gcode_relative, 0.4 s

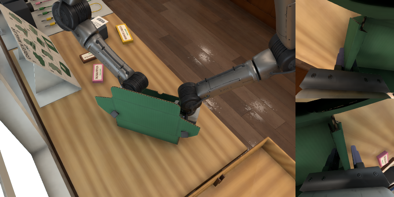R 131 -85 30, 9 -31 -95, 26 -91 33, 35. L 60 158 37, 0 1 -100, 28 -96 0, 9. Base. Camera 551 313 858, -50 -33 -80, -57 82 2

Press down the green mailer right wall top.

T1 G91 G1 X0.0 Y0.0 Z0.0 A0.0 B0.0 C0.0 S34.8
T2 G91 G1 X0.0 Y0.0 Z0.0 A0.0 B0.0 C0.0 S5.1
